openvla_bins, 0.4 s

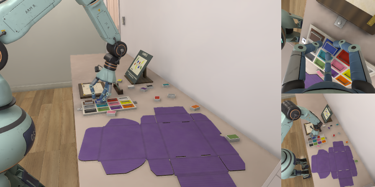R -199 19 1057, -36 91 21, 90 27 35, 34, tips 0 -25 146, 21 12 146, -22 12 146. Base. Camera 418, 0 -94 -35

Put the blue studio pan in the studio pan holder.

128 123 126 128 128 128 79 128 124 128 131 130 128 126 130 128 128 128 128
